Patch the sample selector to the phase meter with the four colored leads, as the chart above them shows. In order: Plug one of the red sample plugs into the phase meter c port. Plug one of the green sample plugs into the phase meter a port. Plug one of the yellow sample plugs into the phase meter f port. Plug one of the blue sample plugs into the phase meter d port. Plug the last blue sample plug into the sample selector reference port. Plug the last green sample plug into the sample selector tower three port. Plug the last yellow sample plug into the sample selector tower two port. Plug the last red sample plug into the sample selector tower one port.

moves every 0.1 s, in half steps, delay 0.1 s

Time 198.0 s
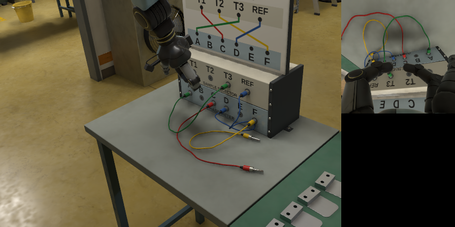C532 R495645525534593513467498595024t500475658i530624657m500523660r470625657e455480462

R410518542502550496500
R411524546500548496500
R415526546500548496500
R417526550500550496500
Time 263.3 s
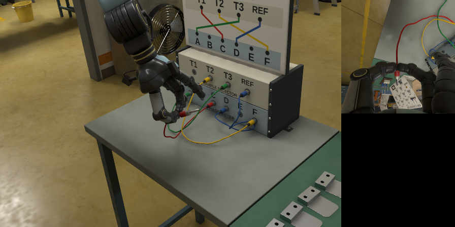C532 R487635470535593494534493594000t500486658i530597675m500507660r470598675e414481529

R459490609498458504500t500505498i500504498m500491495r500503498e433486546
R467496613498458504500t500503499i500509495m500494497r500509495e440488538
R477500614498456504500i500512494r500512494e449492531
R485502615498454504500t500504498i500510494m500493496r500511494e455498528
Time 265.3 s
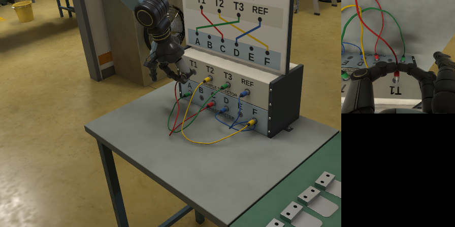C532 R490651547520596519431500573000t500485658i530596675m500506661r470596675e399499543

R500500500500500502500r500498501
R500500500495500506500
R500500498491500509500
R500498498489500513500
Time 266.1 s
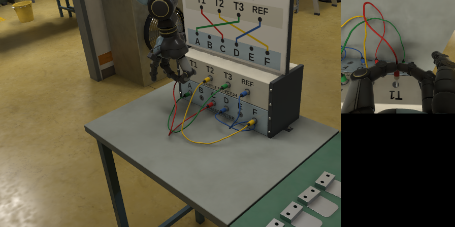C532 R490651546503600504431500573000t500485658i530595676m500506661r470594676e399507544

R500500498484500517500t500508496m500487492
R500498498487500513500t500506497m500490494
R500500498491500509500
R500500500495500506500
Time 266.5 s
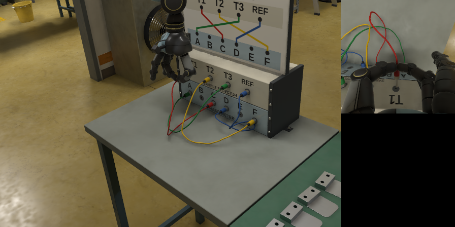C532 R490651546494600494432500573000t500486658i530595676m500506661r470594676e400514543

hold
hold
R508500503500502500500
R513502507t500505497m500491495
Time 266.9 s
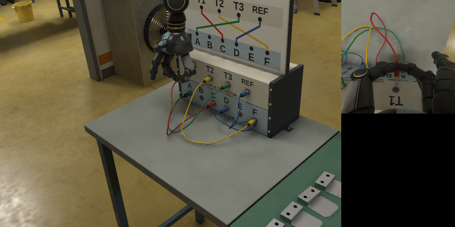C532 R490651546493599493432500573000t500486658i530595676m500506661r470594676e401515543

R517508512m500492495
R517512516
R510504517
R506494517
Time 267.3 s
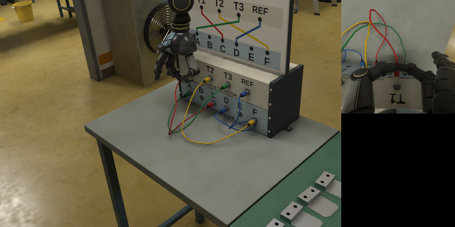C532 R494652549492599493432500573000t500485658i530595676m500506661r470594676e403519541

R510490517r500501500
R513496513t500504498i500501499m500493496
Rt500505497m500491495
Rt500506496m500490494
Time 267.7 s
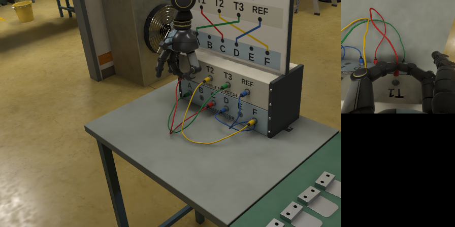C532 R495651551492599493432500574000t500485659i530595676m500506661r470595676e404520540

Rt500507496m500489493
Ri500499501m500488493r500499500
R504500502500500500500i500500501m500488492
Rt500504497i500507497m500494495r500507496
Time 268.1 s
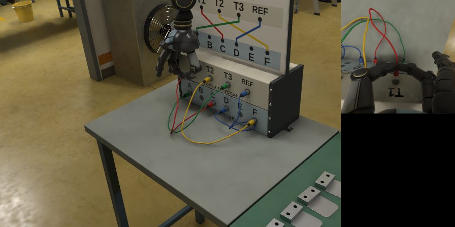C532 R495651551492599493432500574000t500485659i530595676m500506661r470594676e404520540

Rt500497499i500519489m500505498r500520489
Rt500493499i500520488m500513499r500522487
R502500500t500492500i500519487m500515500r500521486
R498502498504500496500t500492500i500514489r500514489
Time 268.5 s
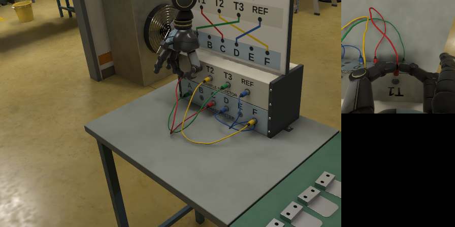C532 R495651552492599493432500574012t500481658i530615665m500516660r470616664e405520540

R496502496509498491500m500505500
R496502496513496487500t500498500
R498504498516496483500
R500504498520496478500t500501500
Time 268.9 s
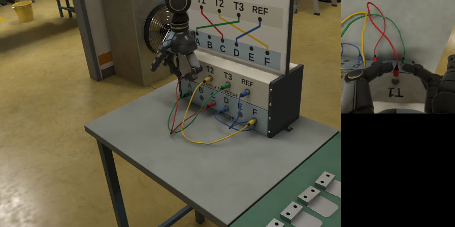C532 R495652551501600502431499572021t500476658i530624657m500521660r470624657e402514542

R498502498522496476500
R496500496522496478500t500501500
R498500496520498480500
R500500496516498483500
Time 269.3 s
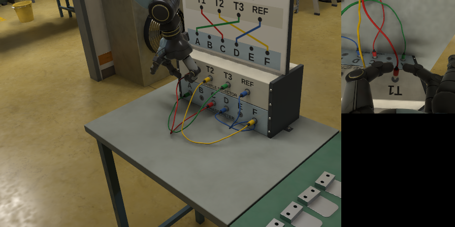C532 R495653551517597518429499570020t500477657i530624657m500521660r470624657e403502541

R500500498511498489500
R498498500507498495500
R500500498502500496500
hold
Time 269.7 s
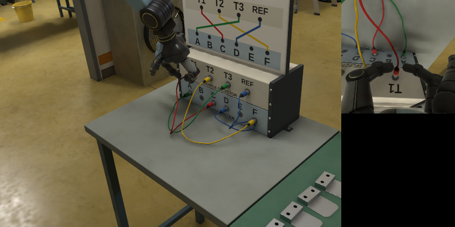C532 R495653551522595523428500569020t500477658i530624657m500521660r470624657e404499540

R500500500
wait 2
Rt500503500m500497500
Rt500505500m500495500
hold
Rt500504500m500495500
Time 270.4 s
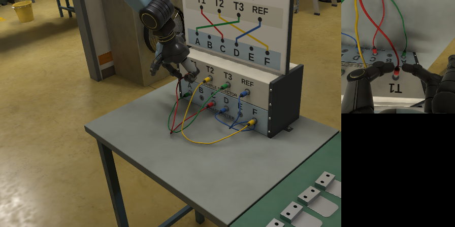C532 R495653551523595523428500570013t500481658i530624657m500517660r470624657e404499540

Rt500503500m500495500
Rt500503500m500495500
Rt500503500m500495500
Rt500504500m500495500
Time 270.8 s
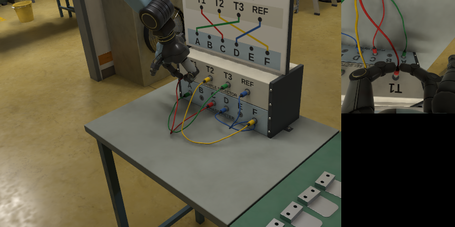C532 R495653551523595523428500570005t500484658i530624657m500512660r470624657e404499540

Rt500504500m500495500
Rt500500499m500499500
Rt500503498i500498502m500494497r500498502
Rt500506496i500494505m500490494r500493506
Rt500508496i500492506m500487493
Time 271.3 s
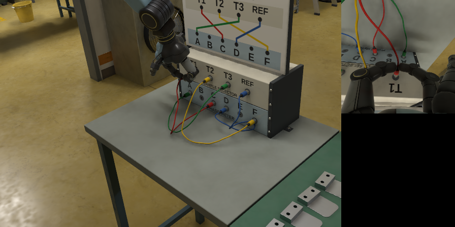C532 R495653551523595523428500570001t500485658i530623658m500510660r470624658e404499540

Ri500492506r500492506
Ri500492506r500492506
Ri500492505r500492506
Ri500492505r500492505
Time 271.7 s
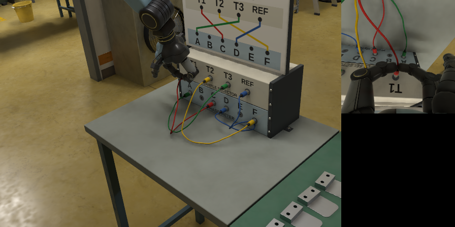C532 R495653551523595523428500570000t500486658i530614665m500509660r470614665e404499540

Ri500492505r500492505
Ri500493504r500492505
R502500502i500493504r500492505
R507498507i500493504r500492505
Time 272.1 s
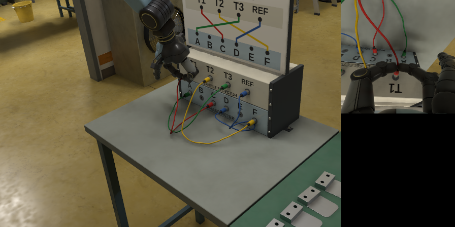C532 R495653551523595523428500570000t500486658i530604671m500509660r470605671e404499540

R513498511
R517498514i500494503r500496502
R518498518i500495503
R522498520
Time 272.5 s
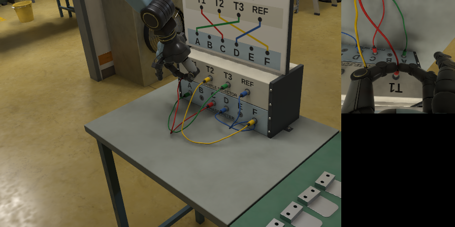C532 R496653552522595523428500570000t500486657i530598675m500509660r470598675e405500540

R522500520
R520498518r500498500
R520498520
hold
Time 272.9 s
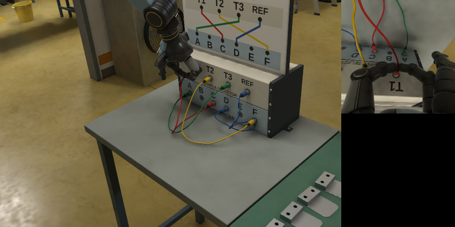C532 R498653553522595523428500570000t500486657i530595676m500509660r470596676e405502539

hold
R513496513
R507496509
R500498502
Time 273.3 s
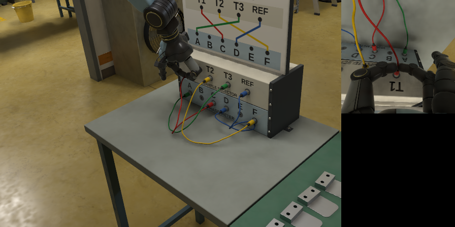C532 R498653553523595523429500570000t500486657i530595676m500509660r470595676e405501539

R496498498
R496498498
R496500498
R498500498
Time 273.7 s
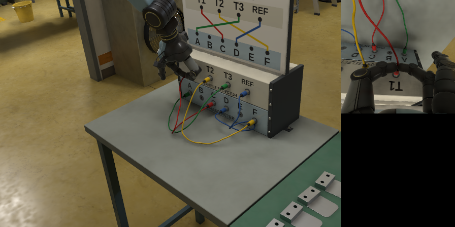C532 R497652553523595523428500570000t500486658i530595676m500509660r470595676e405500540

hold
hold
Rt500500501i500508496m500498499r500507497
R496500496t500485507i500517491m500517506r500520489
Rt500479508i500528482m500530508r500523486
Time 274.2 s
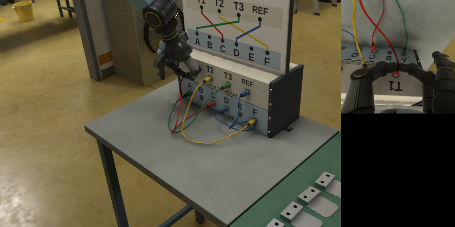C532 R497652553523595523428500570004t500484659i530602673m500511661r470602673e405500540

R494500495t500474508m500532508r500521485
R495490493t500481504i500512491m500520504r500513490
R491480487i500505495m500508501r500508494
R486466481500502500500
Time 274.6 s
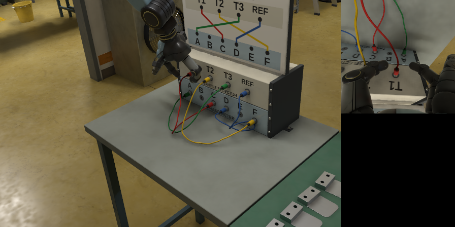C532 R496650551523595523428500570057t500460666i530622659m500540669r470624658e404497540

R483454472502502500500i500503497
R482442460502504500500i500503497
R485434448500506498500i500503497
R487430443t500500499i500503497
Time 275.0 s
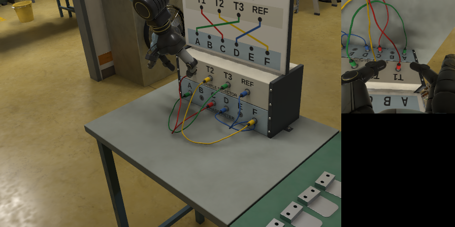C532 R492639543524594524430500572060t500457668i530620661m500541669r470625657e402484538

R490432439500504500500i500503497e489440489
R494436435i500503497
R496438435500504500500
R498444438500504500500i500503497
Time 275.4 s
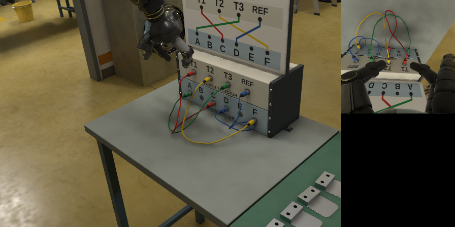C532 R490624530526594524432500573060t500457667i530617663m500541669r470625657e400471535

R499452446i500503497
R502464458i500504496
R503474468500502500500
R502484480i500506495
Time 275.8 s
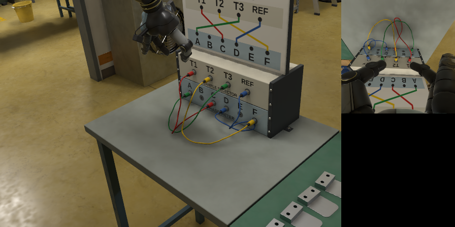C532 R491616520526594524433500574060t500458667i530615665m500541669r470625657e401464531

R501492490
hold
Ri500505496
R500500500i500505496
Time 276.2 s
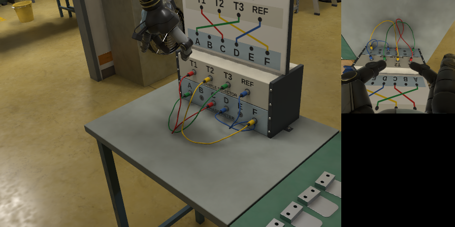C532 R491615519526594523433500575060t500458667i530618663m500541669r470625657e401463531

Ri500505496
Ri500505496
hold
hold
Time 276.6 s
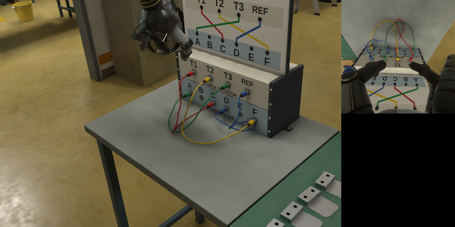C532 R491615519526594523433500575060t500458667i530623658m500541669r470625657e401463531

hold
Ri500502498
hold
hold
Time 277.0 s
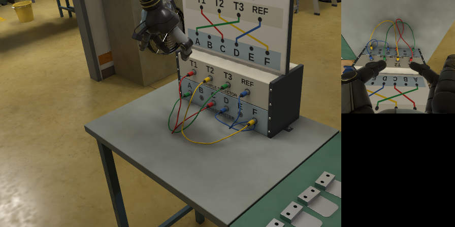C532 R491615519526594523433500575060t500458667i530623659m500541669r470625657e401463531

hold
Ri500503497
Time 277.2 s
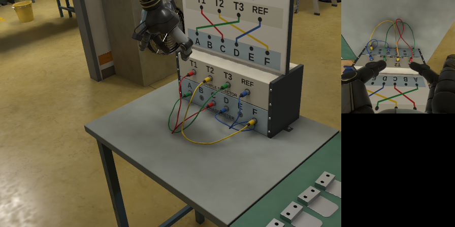C532 R491615519526594523433500575060t500458667i530623659m500541669r470625657e401463531

done
